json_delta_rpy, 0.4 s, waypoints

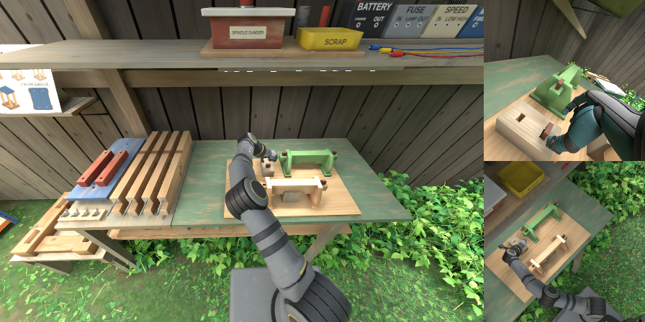R 633 2 119, 28 -6 -96, -1 -100 6, 28, tips 13 11 104, 13 68 105, 6 36 62. Base. Camera 22 157 699, 73 -2 -69, -3 -100 0

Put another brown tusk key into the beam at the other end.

{"arm": {"position": {"x": 9.8, "y": -0.4, "z": -32.0}, "rotation": {"roll": 0.3, "pitch": 0.0, "yaw": 0.9}, "grip": 0.23, "thumb": {"thumb_x": 0.0, "thumb_y": 6.1, "thumb_z": 0.0}, "index": {"index_x": 0.0, "index_y": -6.1, "index_z": 0.0}, "middle": {"middle_x": 0.0, "middle_y": 0.0, "middle_z": 0.1}}, "base": {"forward": 0.1, "left": 0.1, "turn_left": 0.0}}
